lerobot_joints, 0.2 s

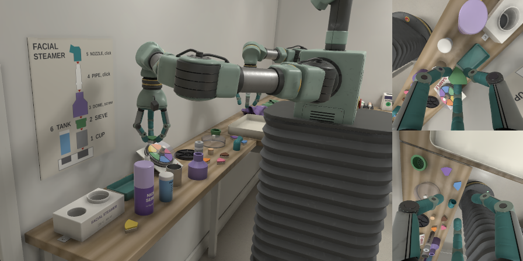R joints 96 64 -89 122 -123 116 30, 404 -314 199, 0 0 -100, -98 19 0, 62, tips 0 -39 146, 34 19 146, -34 19 146. L joints 96 60 -91 102 -125 116 72, 477 361 194, 0 1 -100, 36 93 1, 27, tips 0 21 146, 18 -10 147, -20 -11 147. Torso joints 366. Base. Camera -87 1177 502, 43 -86 -28, -89 -46 4
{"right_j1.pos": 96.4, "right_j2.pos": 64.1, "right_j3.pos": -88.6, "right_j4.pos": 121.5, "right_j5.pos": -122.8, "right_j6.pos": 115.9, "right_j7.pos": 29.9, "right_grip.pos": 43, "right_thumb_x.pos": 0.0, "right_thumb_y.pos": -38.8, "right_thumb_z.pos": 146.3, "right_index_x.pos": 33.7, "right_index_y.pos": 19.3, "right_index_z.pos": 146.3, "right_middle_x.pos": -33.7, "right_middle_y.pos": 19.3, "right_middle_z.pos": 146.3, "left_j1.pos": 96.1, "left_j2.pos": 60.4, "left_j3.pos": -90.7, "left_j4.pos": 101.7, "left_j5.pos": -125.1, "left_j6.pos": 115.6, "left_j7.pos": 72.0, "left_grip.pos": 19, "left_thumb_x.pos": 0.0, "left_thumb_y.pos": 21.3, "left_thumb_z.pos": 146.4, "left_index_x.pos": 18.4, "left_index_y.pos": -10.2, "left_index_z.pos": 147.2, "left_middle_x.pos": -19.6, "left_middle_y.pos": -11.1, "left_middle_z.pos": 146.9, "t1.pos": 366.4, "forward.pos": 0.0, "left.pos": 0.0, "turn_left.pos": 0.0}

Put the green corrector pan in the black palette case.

{"right_j1.pos": 96.4, "right_j2.pos": 64.1, "right_j3.pos": -88.6, "right_j4.pos": 121.5, "right_j5.pos": -122.8, "right_j6.pos": 115.9, "right_j7.pos": 29.9, "right_grip.pos": 43, "right_thumb_x.pos": 0.0, "right_thumb_y.pos": -38.4, "right_thumb_z.pos": 146.4, "right_index_x.pos": 34.1, "right_index_y.pos": 19.4, "right_index_z.pos": 146.2, "right_middle_x.pos": -34.1, "right_middle_y.pos": 19.4, "right_middle_z.pos": 146.2, "left_j1.pos": 93.7, "left_j2.pos": 52.1, "left_j3.pos": -87.4, "left_j4.pos": 102.6, "left_j5.pos": -125.6, "left_j6.pos": 116.3, "left_j7.pos": 86.0, "left_grip.pos": 9, "left_thumb_x.pos": 0.0, "left_thumb_y.pos": 16.3, "left_thumb_z.pos": 144.4, "left_index_x.pos": 10.9, "left_index_y.pos": -6.0, "left_index_z.pos": 144.1, "left_middle_x.pos": -12.2, "left_middle_y.pos": -6.8, "left_middle_z.pos": 143.8, "t1.pos": 366.4, "forward.pos": -0.1, "left.pos": 0.1, "turn_left.pos": 0.0}
